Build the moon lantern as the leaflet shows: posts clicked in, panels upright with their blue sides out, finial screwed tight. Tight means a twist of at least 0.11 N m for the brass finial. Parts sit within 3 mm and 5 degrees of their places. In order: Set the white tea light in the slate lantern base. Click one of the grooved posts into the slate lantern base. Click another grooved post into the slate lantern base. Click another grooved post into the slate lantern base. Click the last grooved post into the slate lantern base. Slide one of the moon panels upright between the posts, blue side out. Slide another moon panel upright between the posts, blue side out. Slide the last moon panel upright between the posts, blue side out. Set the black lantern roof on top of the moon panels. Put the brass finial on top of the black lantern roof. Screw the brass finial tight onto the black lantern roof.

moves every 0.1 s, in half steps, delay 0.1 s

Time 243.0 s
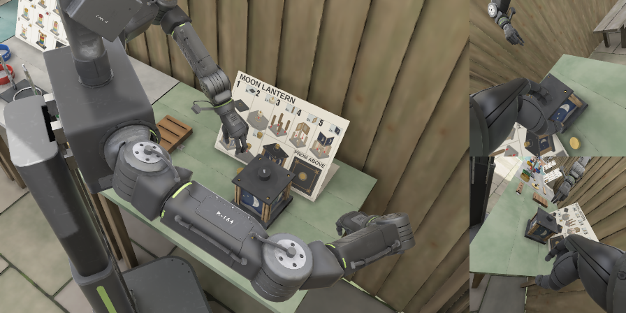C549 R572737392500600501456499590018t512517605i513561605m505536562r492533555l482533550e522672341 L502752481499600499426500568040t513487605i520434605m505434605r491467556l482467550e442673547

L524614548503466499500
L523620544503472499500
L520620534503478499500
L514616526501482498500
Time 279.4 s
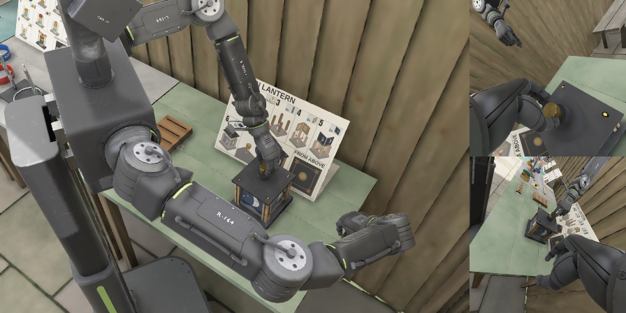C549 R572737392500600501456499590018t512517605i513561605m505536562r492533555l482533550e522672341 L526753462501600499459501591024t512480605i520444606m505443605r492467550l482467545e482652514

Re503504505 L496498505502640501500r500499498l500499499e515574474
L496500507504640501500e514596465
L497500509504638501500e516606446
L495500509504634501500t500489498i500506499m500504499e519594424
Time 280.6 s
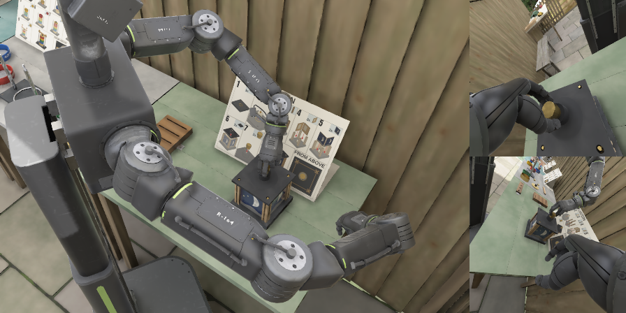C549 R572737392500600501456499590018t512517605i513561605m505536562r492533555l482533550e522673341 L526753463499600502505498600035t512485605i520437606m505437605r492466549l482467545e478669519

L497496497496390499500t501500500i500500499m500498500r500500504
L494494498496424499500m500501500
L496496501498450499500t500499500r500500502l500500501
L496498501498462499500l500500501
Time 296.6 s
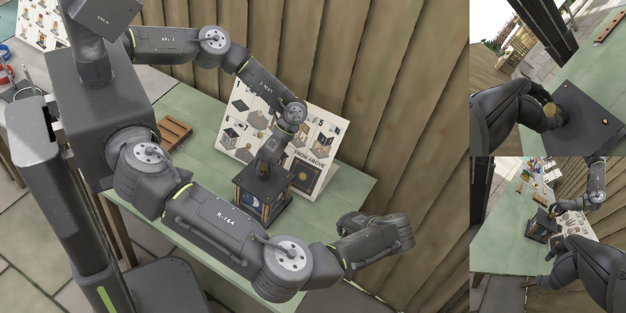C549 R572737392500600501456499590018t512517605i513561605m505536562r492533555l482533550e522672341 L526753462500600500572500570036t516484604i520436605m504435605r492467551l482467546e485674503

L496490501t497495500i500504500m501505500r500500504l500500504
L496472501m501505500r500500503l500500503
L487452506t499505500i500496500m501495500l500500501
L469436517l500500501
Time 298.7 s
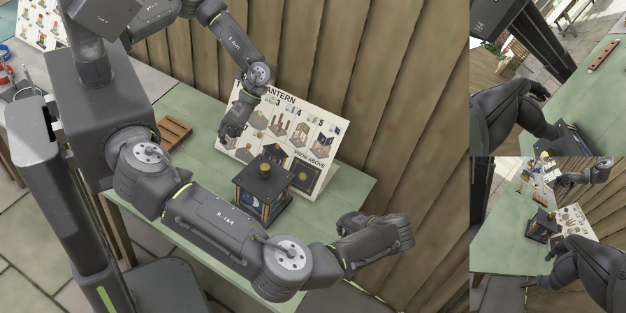C549 R572737392500600501456499590018t512517605i513561605m505536562r492533555l482533550e522672341 L501730475500600500572500570060t512497604i520425605m506424605r492466556l482468550e470652531

done
